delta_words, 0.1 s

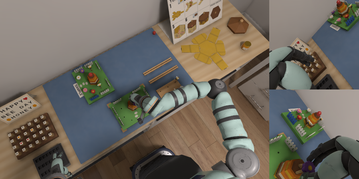R 4 928 243, 0 100 0, -68 0 73, 20, tips 13 22 105, 20 54 105, 6 54 106. L -293 847 -46, 0 100 0, 53 0 -85, 81, tips 13 10 103, 18 -89 104, 3 -89 105. Base. Camera 1098, 0 95 32, 100 0 0

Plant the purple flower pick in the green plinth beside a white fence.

R left 39 down 12 near 28 cw 7 close 15t500505499i500497499m500497499 L right 0 tipaway 0
